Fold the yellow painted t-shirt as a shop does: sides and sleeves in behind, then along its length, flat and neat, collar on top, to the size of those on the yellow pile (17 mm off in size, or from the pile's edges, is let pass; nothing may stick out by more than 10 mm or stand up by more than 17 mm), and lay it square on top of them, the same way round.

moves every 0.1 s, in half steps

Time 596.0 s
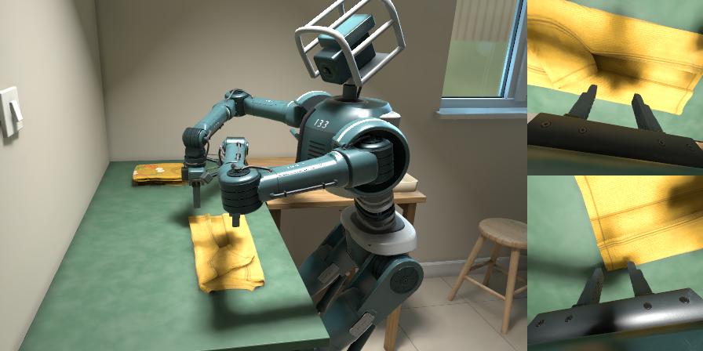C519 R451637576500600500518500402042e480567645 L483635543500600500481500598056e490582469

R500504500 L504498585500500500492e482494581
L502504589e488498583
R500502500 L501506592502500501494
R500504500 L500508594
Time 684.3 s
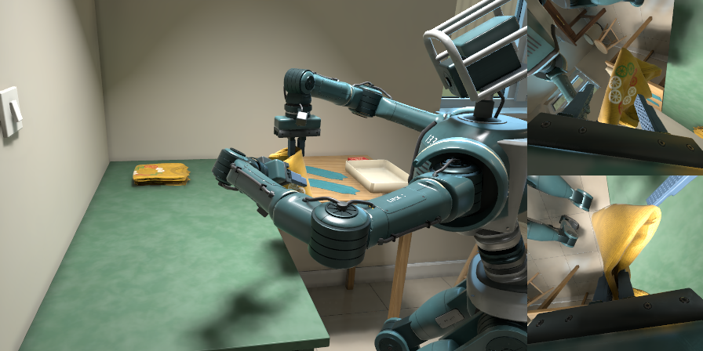C519 R524586525500600500404500473010e577551575 L520592497560545566421547540070e530574401

L519504507497488507500
L516504508497490507500
L514506508497490507500
L514506509497490507500
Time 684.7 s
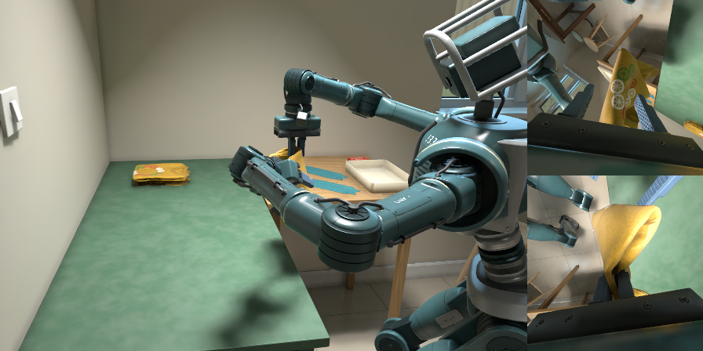C519 R524586525500600500404500473010e577551575 L523593499552549570416543532070e533573397

L513508511497492507500
L514510514498494506500
L515512516499496502500
L514514518
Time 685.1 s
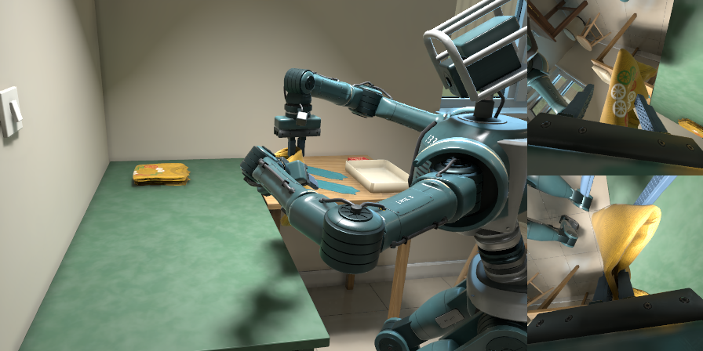C519 R524586525500600500404500473010e577551575 L526596502548552571413541528070e534573396

L514514520
L513516522
L511516521e489496511
Re502494501 L509516521
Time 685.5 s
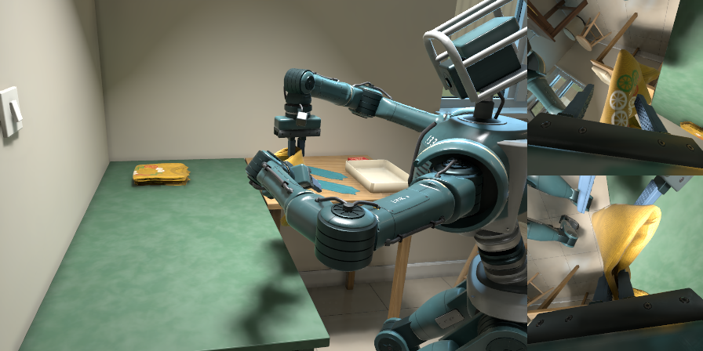C519 R524586525500600500404500473010e577551575 L529599506548552571413541528070e532573398

L507512520
L507512515
L504512512
L501506509
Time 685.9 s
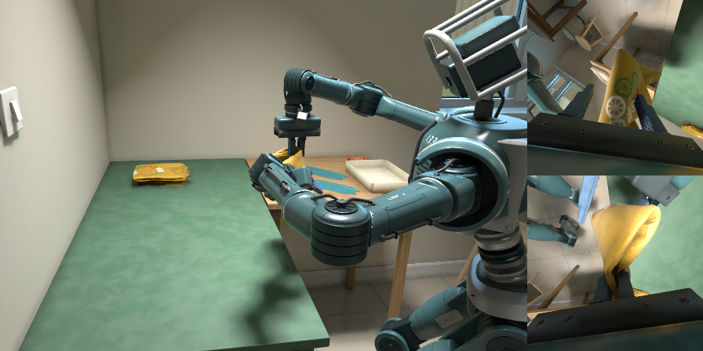C519 R524586525500600500404500473010e577550575 L530602510548552571413541529070e531573400

L500502504
hold
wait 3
L500500500500500500493
hold
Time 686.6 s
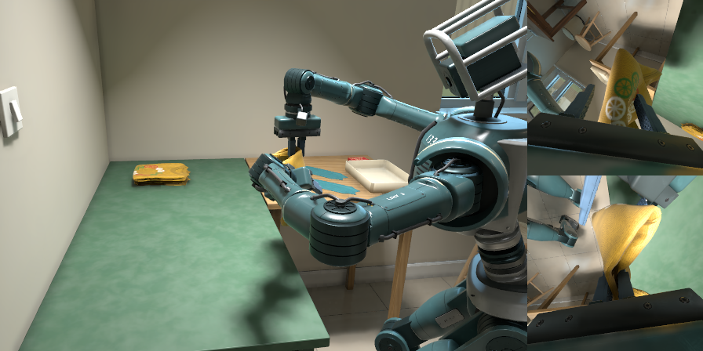C519 R524586525500600500404500473010e577550575 L530602510548552571413541528063e530573401

L500500500500500500493
hold
L500500500500500500493
hold
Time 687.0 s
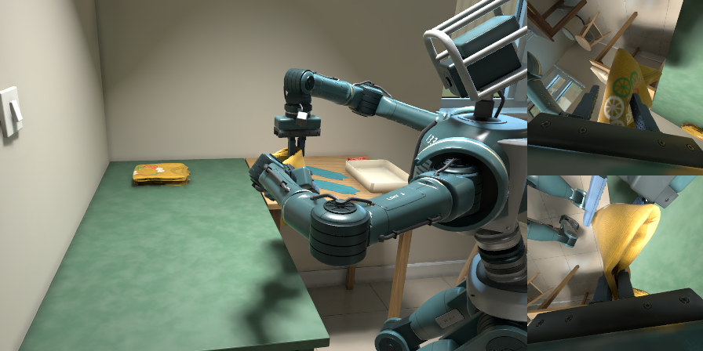C519 R524586525500600500404500473010e577550575 L530602510548552571413541528053e530573401

L500500500500500500497
hold
L500500500500500500493
hold
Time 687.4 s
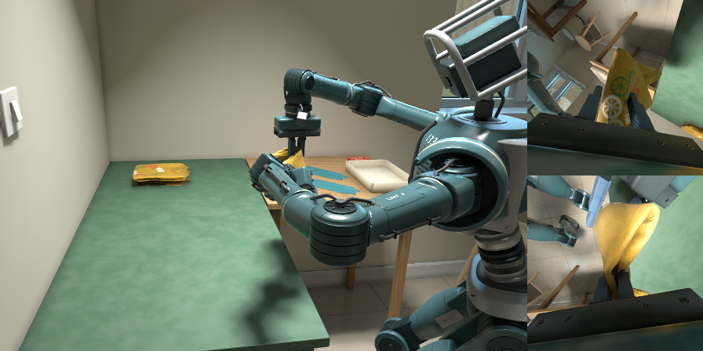C519 R524586525500600500404500473010e577550575 L530602510548552571413541528043e530573401

L500500500500500500497
hold
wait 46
L500500500500500500493
hold
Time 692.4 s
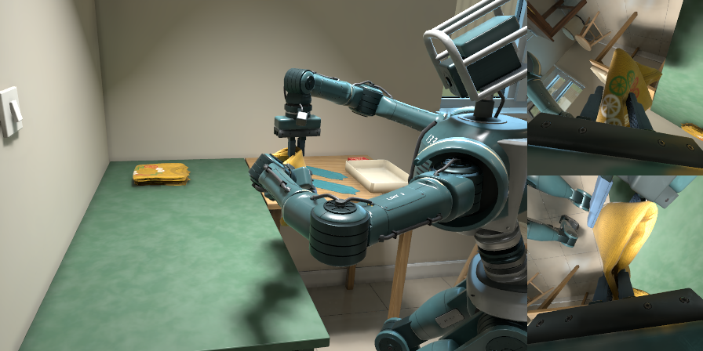C519 R524586525500600500404500473010e577550575 L530602510548552571413541528035e530573401

hold
L500500500500500500495
hold
hold
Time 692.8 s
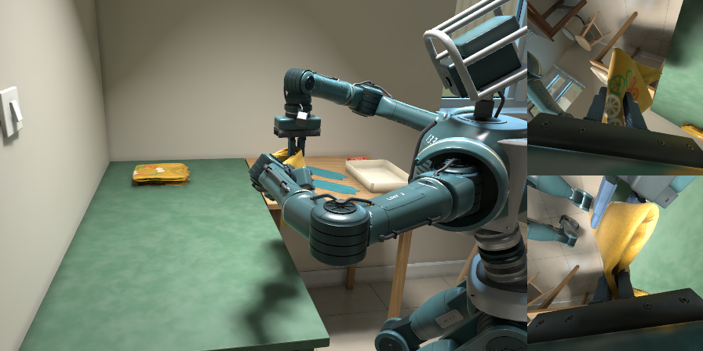C519 R524586525500600500404500473010e577550575 L530602510548552571413541528028e530573401

L500500500500500500493
hold
hold
hold
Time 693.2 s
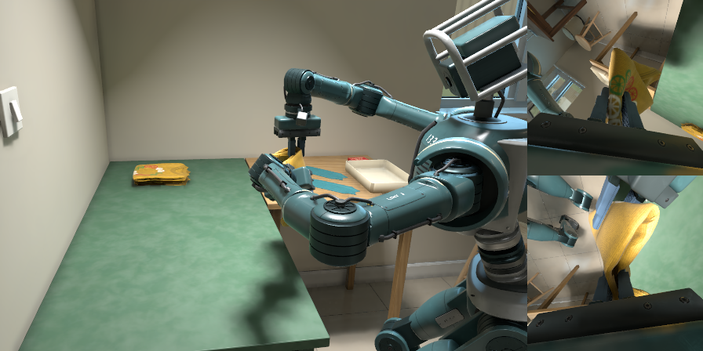C519 R524586525500600500404500473010e577550575 L530602510548552571413541528021e530573401

L500500500500500500493
hold
L500500500500500500497
hold
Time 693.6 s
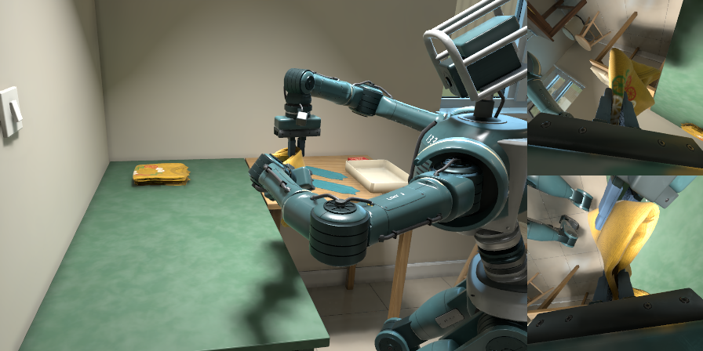C519 R524586525500600500404500473010e577550575 L530602510548552571413541528012e530573401

L500500500500500500496
hold
L500500500500500500497
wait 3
L501500498500500500497
hold
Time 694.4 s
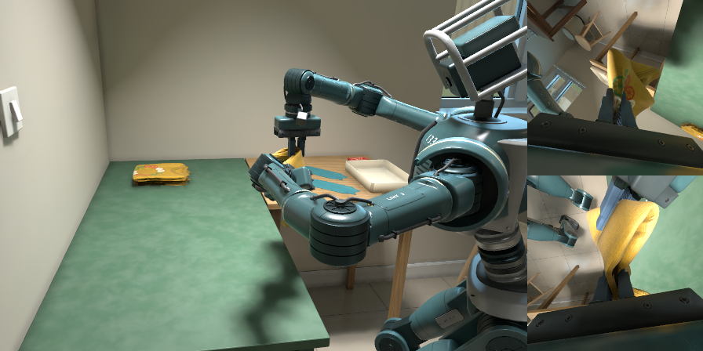C519 R524586525500600500404500473010e577550575 L530602510548552571413541528008e530573401

hold
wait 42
R500500500498502499500 L500500500497500501500
R502500501496504499500 L498498499494502500500
R501500503494506500500 L499496497491502501500
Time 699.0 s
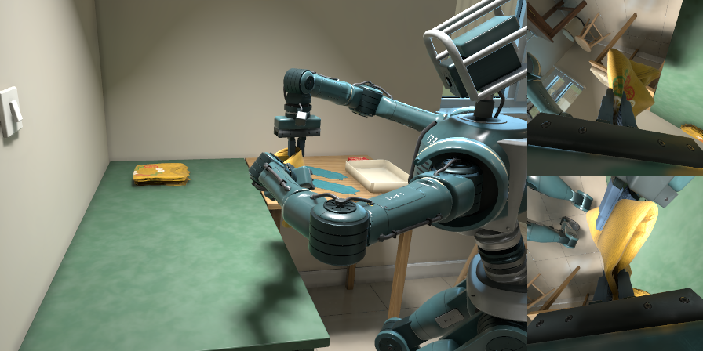C519 R525586525501600498403500475010e577550576 L530602510548553570414542528008e530573401

R501500503490506498500 L497494497490502503500
R501500503488508498500 L500492496488504504500
R500500504486510497500 L498492495484506502500
R500500504484512496500 L495490496481506504500
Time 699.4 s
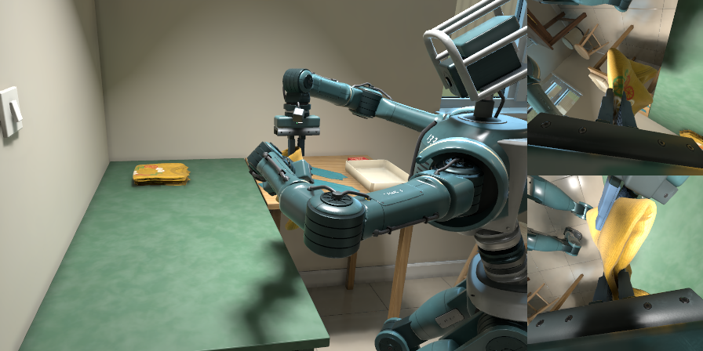C519 R525586525502599490402500481010e578553579 L529600509549560563413542527008e528570404

R503500503482514497500 L495488496481506505500
R503500503479516498500 L493486495479506509500
R502500505477516498500 L493484495477508510500
R502500507475516497500 L493484497477508510500
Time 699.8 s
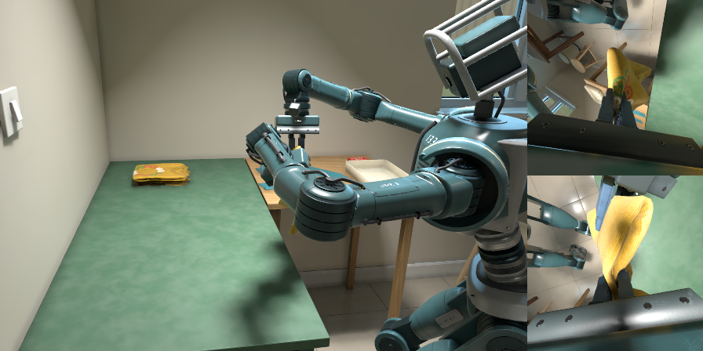C519 R525586526502597474400500493010e580557585 L528597508548572550412541524008e525566409

R502502505477516500500 L492486499477508510500
R502502505477518500500 L490486498476510512500
R503502503477518500500 L492484499478510513500
R501502503476518501500 L491484501479510516500
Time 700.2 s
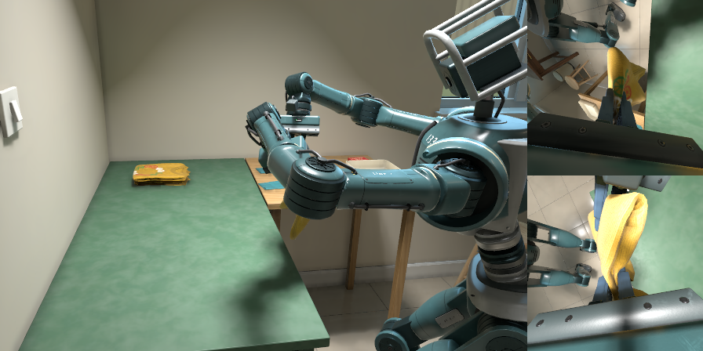C519 R526587527498591458400500505010e584563592 L526594508544583534411538524008e522560418

R500502504478518502500 L490484503479512516500
R502502507478518502500 L490484505479512516500
R502502505477518504500e530528535 L490486505481512516500
R502500505476518506500 L491486507480514518500
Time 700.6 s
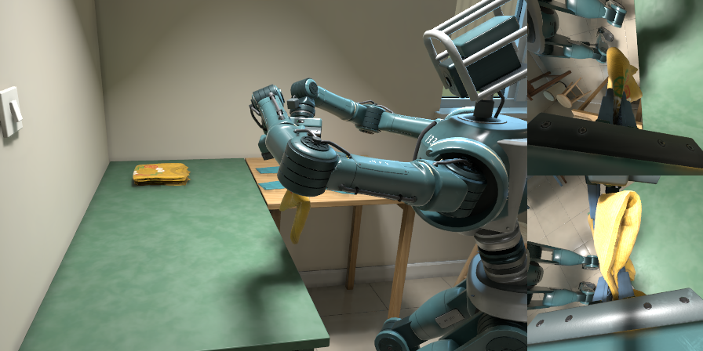C519 R526587528489582443402500519010e590570600 L524590508536592517409531526008e520554427

R502502505479518505500 L491484507481514521500
R502502505478518507500 L490484509481514521500
R502502505478516507500 L492486510482514519500e505458543
R502502505478516507500 L493486512483516521500e510450540
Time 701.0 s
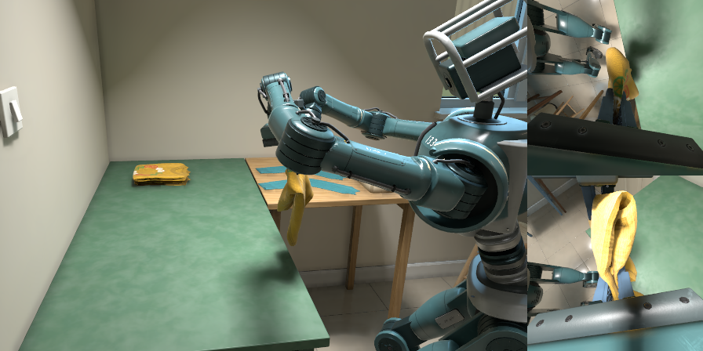C519 R526587529478571433405500531010e596576606 L522587510524597500408522532008e520547437

R500502504477518509500 L493486512485518522500e515446540
R502504505479518509500 L493486512485518522500e519448539
R502504505479518509500 L492486514485516522500e524448539
R503504503479518511500 L494486515487518523500e524452537
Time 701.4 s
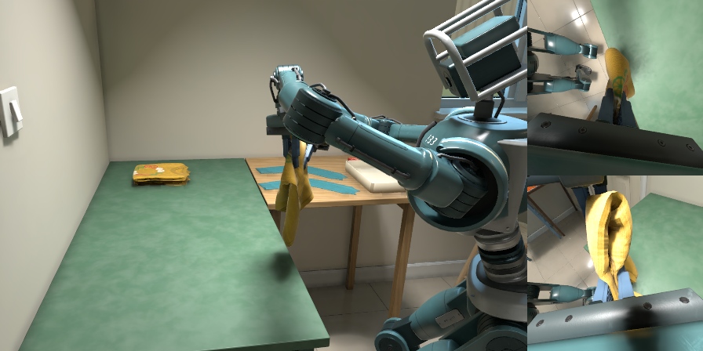C519 R527588530465557426410500543010e604584611 L520584513507599486410512542008e524536446

R502502505479518511500 L496486516486520525500e527452536
R502502505480518512500 L498488516488520525500e530454535
R500504504480518512500 L498490516489518524500e526464533
R500506504480518512500 L496490516487518518500e522476538
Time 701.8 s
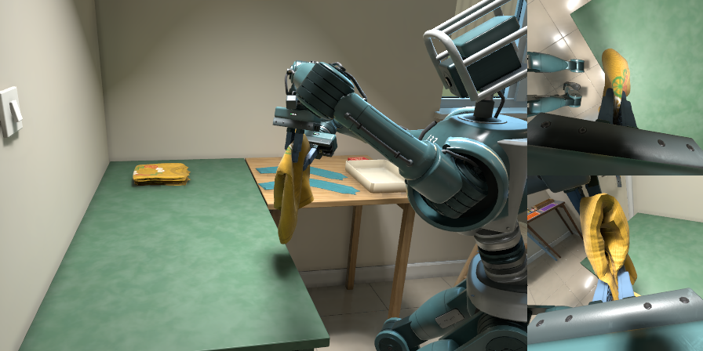C519 R527588531450542424416500555010e613590614 L519581516486596478416501554008e529527454

R500504504482516513500 L498490516482518514500e524476543
R502504505484516513500 L500490517482516513500e530474544
R502504505484516513500 L501492515484514513500e528478539
R503504503487514512500 L501494513487514512500
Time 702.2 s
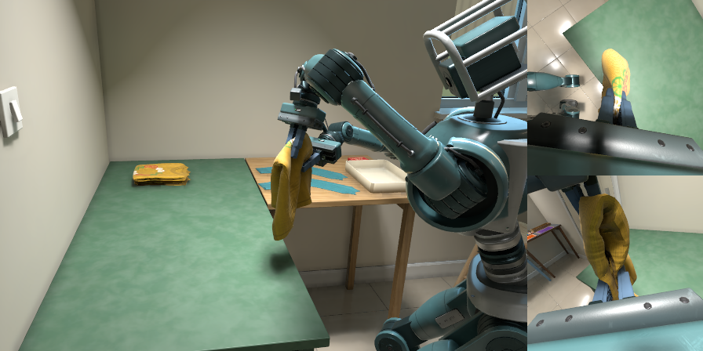C519 R528589532438527426423500564010e620596616 L519579520474591468423500564008e535522463

R501502503489512511500 L501494513489512511500
R501502503490510509500 L500496511490510509500
R501502503491508507500 L501496509493508508500
R499502502493506506500 L502498507495506507500
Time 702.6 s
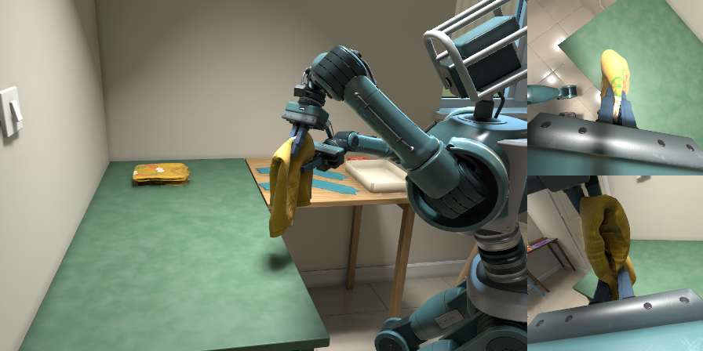C519 R528590533431517429428500570010e624599616 L519578522465586464428500570007e538521468

R500500500496506505500 L500498504496506505500
hold
R500500500
hold
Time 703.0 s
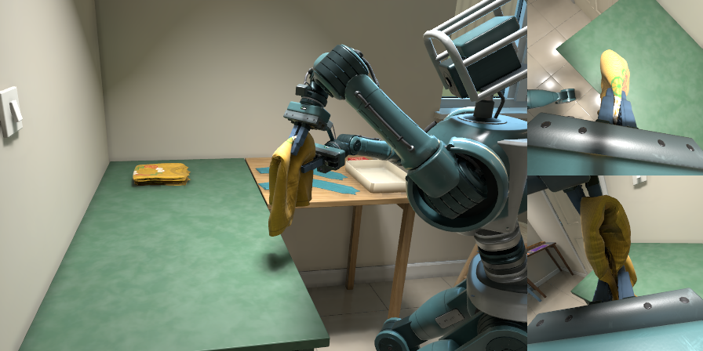C519 R528590533429514431430500572010e625601616 L519578523462585463430500572007e538520469

hold
hold
hold
R497502501
hold
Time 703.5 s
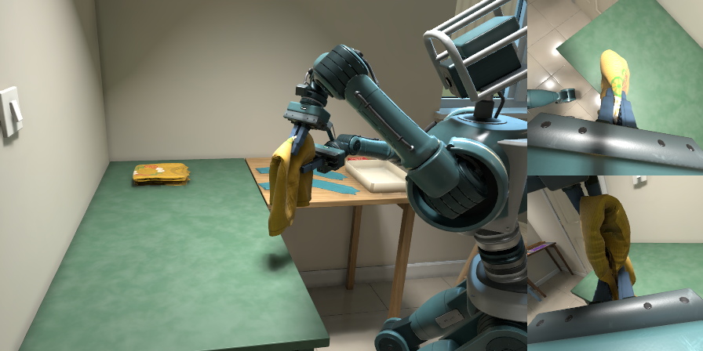C519 R528590533429514431430500571010e625601616 L519578523462585463430500571007e538520469

hold
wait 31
R500500500500500500510
hold
hold
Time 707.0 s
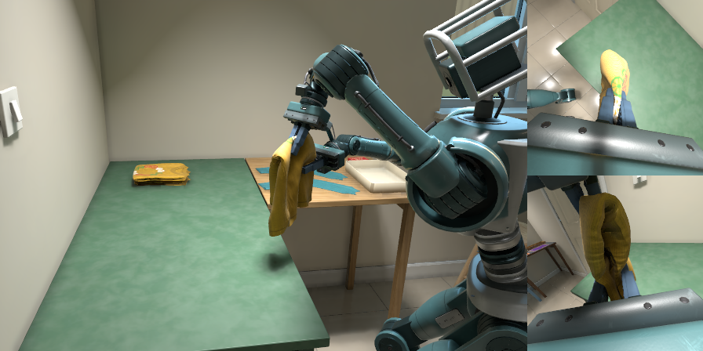C519 R528590533429514431430500571020e625601616 L519578523462585463430500571007e538520469

hold
R500500500500500500512
hold
hold
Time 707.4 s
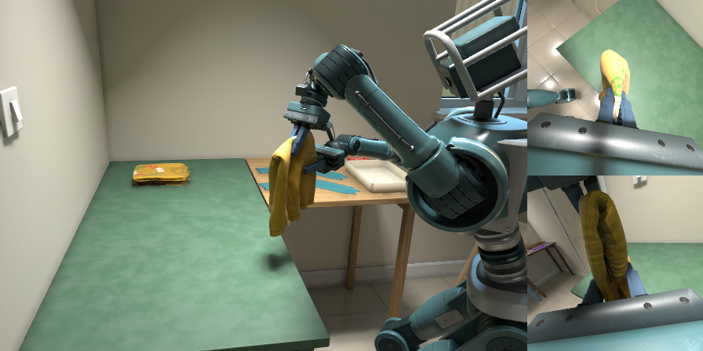C519 R528590533429514431430500571032e625601616 L519578523462585463430500571007e538520469

hold
R500500500500500500512
hold
hold
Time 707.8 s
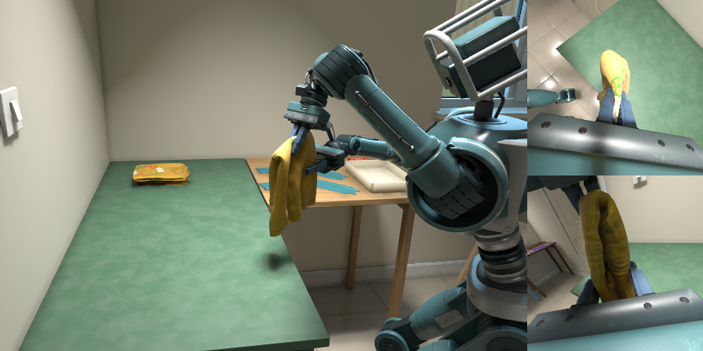C519 R528590533429514431430500571044e625601616 L519578523462585463430500571007e538520469

hold
R501498503
R507496505
R512496509
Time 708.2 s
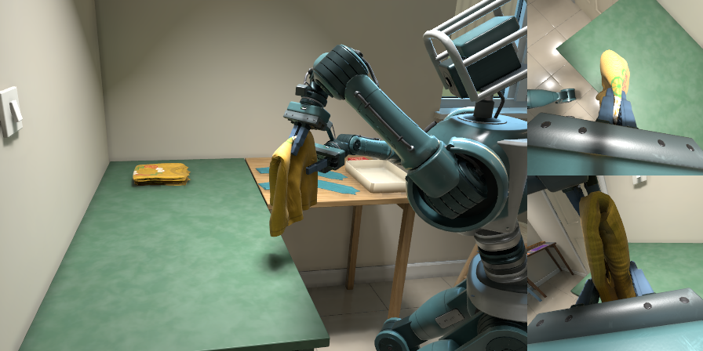C519 R528590534429514431430500571044e626600616 L519578523462585463430500571007e538520469

R518494513
R523492517
R526492521
R529492524
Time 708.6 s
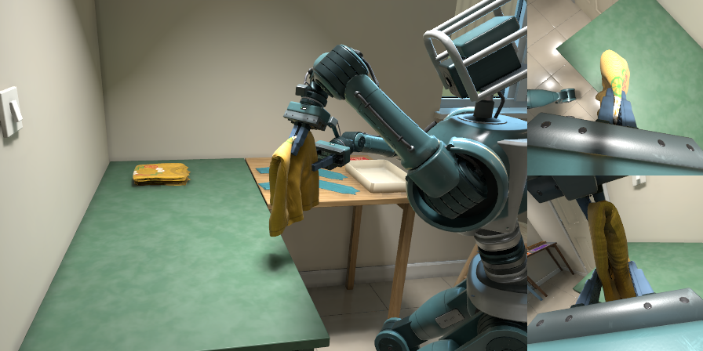C519 R533588537429514431430500572044e631599618 L519578523462585463430500571007e538520469

R532492527
R532492527
R530494527
R528496528
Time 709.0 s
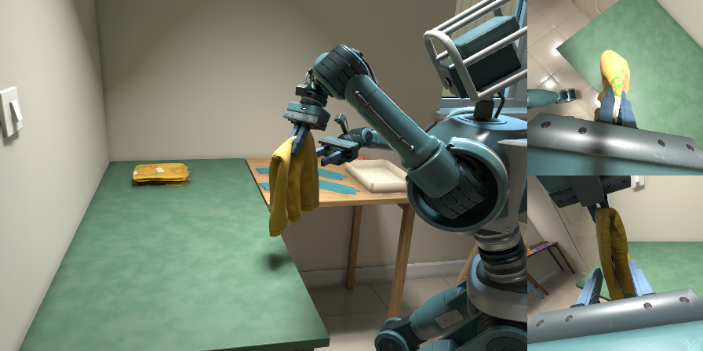C519 R540587543429514431430500572044e641596621 L519578523462585463430500571007e538520469

R524498526
R522500526
R518500526 L500500500500504500500
R516500525 L500500500500508500500
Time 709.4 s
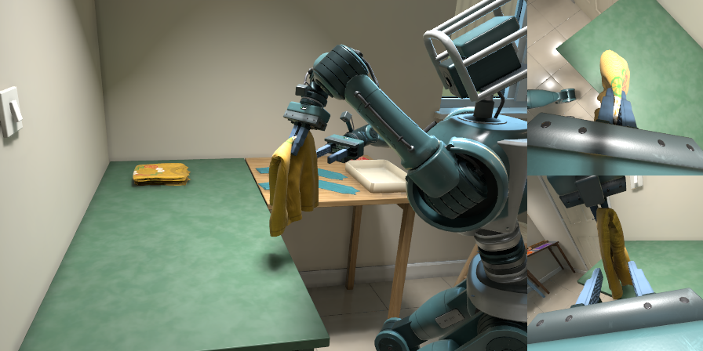C519 R545587549429514431430500572044e649595621 L519578523462585463431500572007e538520469

R512504524503500497500e525488503 L500498500499510502500
R510510523505502493500e522482504 L498498499499512502500
R510516523508506490500e521476506 L498500499499514502500
R510522523511508489500e519474505 L498500499500516500500
